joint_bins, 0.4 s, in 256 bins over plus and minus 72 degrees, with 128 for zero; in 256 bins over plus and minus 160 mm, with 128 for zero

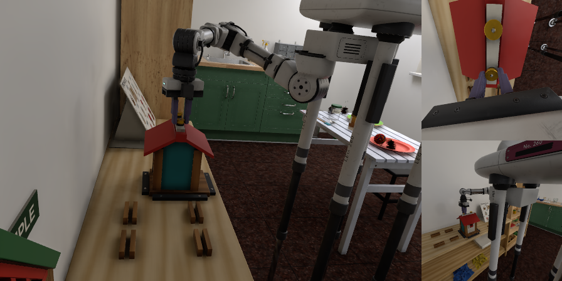R joints 52 108 -85 116 -71 86 140, 664 68 242, 0 1 -100, -97 -25 0, 26. Torso joints 681. Base. Camera 772 977 528, -21 -91 -35, -98 18 11

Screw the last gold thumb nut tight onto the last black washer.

128 128 128 128 128 128 128 84 128 128 128 128
